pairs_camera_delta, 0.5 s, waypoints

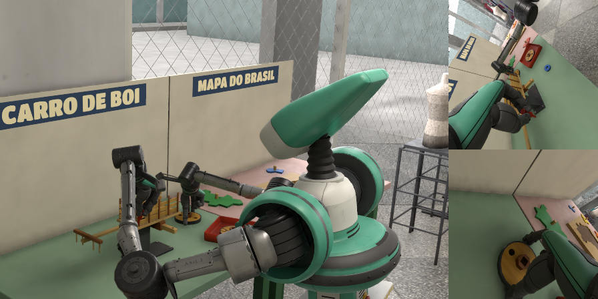R -130 238 2115, -4 96 28, 10 -27 96, 96, tips 15 -12 123, 24 106 124, 6 107 125, -10 40 66, -21 39 59. L -220 164 1578, -31 83 46, -57 22 -79, 2, tips 14 -38 124, 23 -52 125, 6 -57 125, -10 -43 56, -22 -42 51. Camera 817, 4 -96 -27

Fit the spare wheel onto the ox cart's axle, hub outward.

R: position x=+0 y=+2 z=+1 rotation rx=-0.5 ry=-0.6 rz=-0.1 grip=-17 thumb thumb_x=+0 thumb_y=+6 thumb_z=+2 index index_x=+0 index_y=-6 index_z=+2 middle middle_x=+0 middle_y=-8 middle_z=+0 ring ring_x=+0 ring_y=+0 ring_z=+0 little little_x=+0 little_y=+0 little_z=+0 | L: position x=+0 y=+0 z=+1 rotation rx=-0.1 ry=-0.2 rz=-0.5 grip=-2 thumb thumb_x=-2 thumb_y=-12 thumb_z=-5 index index_x=+0 index_y=+0 index_z=+0 middle middle_x=+0 middle_y=+10 middle_z=-5 ring ring_x=+0 ring_y=+0 ring_z=+0 little little_x=+0 little_y=+0 little_z=+0
